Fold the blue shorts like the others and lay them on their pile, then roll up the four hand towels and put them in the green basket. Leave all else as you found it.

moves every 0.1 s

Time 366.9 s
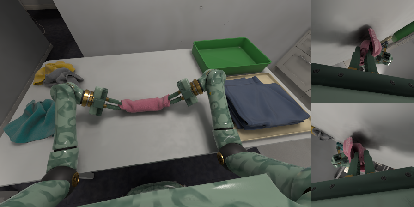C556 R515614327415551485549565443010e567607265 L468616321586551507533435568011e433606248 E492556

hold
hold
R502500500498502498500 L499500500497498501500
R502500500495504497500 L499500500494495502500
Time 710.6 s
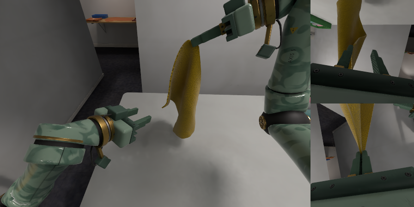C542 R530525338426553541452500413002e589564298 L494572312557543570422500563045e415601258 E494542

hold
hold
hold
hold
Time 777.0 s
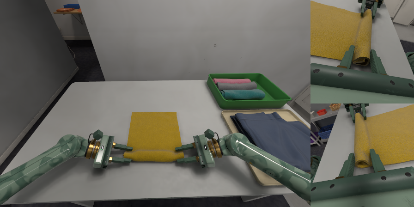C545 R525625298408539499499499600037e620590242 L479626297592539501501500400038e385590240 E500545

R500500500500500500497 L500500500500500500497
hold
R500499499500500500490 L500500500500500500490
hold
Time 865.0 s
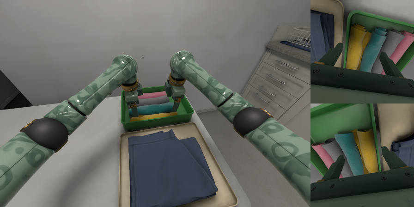C542 R524599358492599512516513402091e573569300 L480600350503599514484487598092e433567289 E494542

R509476485504499503508e523500496 L488476483506500499508
R511477483505500503500e526498496 L485478481506500499500
R512480483505500503500e526498494 L484481480505501499500
R512484481504500503500 L483484479504501499500
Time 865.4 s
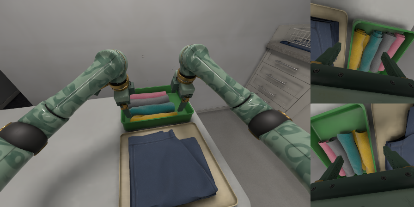C542 R528590352488597519516521404099e584569298 L474591342505597523484478596100e421567286 E494542

R512487480503500502503 L482486478504502499503
R513489480502501502500 L481488478503502499500
R513489480503501502500 L481489478503501499500
R513489479503501502500 L480489477503501499500
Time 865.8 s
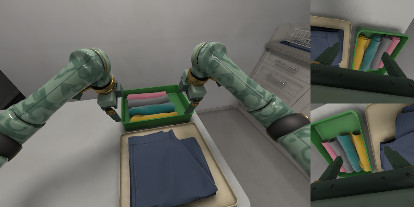C542 R534585343485596525515527405102e595568294 L466586333507596529485472595103e408565281 E494542

R513489478503500502503 L479490476503502499503
R514490478503500502500 L478491477504502500500
R514491478503501502500e522499488 L478491477504502500500e474501481
R514491478503501502500e521499487 L477491476503502499500
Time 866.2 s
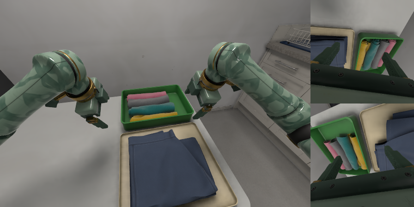C542 R539581334482594530513533406105e605567289 L457582324509593535488466593106e396565274 E494542

R515492478503501502503e522498485 L476493475503502499503
R515493477503501502500 L475494475504501499500
R515495476503500502500 L475495474504502499500
R515495475503500502500 L474496474503502500500
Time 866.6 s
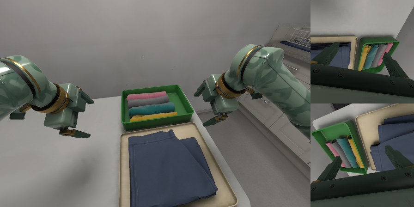C542 R546578324480591536511538408108e614566282 L447579313512591540489461591109e384565262 E494542

R515496476503501502500 L474497474503502500500
R513498481502501501500 L479497479503501500500
R509499486501500501500 L485499485502501500500e488501476
R505500493 L492500493
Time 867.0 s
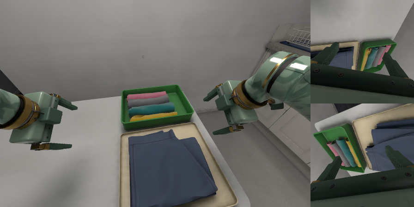C542 R551577316478589539509542410108e622564274 L438578305513589544491457590109e376565249 E494542

R502500498500500500500
hold
hold
hold
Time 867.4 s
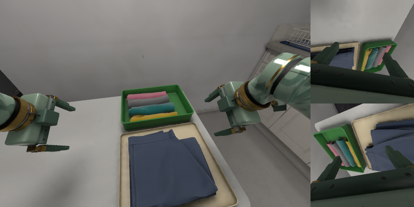C542 R551577315478589539509542410108e623564273 L437579304513589544491457590109e375565248 E494542

hold
hold
hold
hold
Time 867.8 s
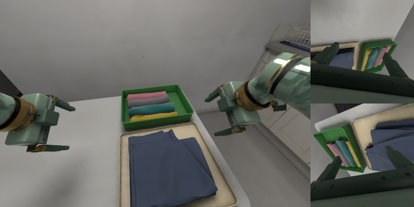C542 R551577315478589539509542410108e623564273 L437579304513589544491457590109e375565248 E494542

hold
hold
hold
hold
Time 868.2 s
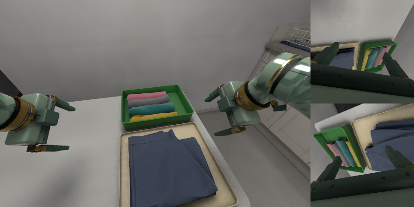C542 R551577316478589539509542410108e623564273 L437579304513589544491457590109e375565248 E494542

done
